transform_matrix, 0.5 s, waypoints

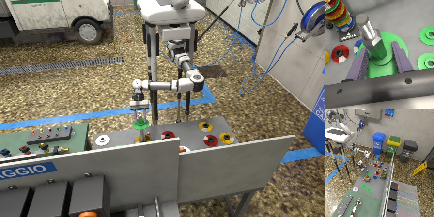R 713 -344 250, 78 -8 -62, -11 -99 -1, 42. Base. Camera 1588 -380 1079, -75 15 -65, 21 98 -2
matrix: 0.614 -0.111 0.782 0.713 -0.076 -0.994 -0.082 -0.344 0.786 -0.009 -0.618 0.250; gripper: 0.042
base: 0.000 0.000 0.000

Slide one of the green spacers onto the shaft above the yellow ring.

matrix: 0.615 -0.114 0.780 0.712 -0.075 -0.994 -0.085 -0.345 0.785 -0.006 -0.619 0.134; gripper: 0.032
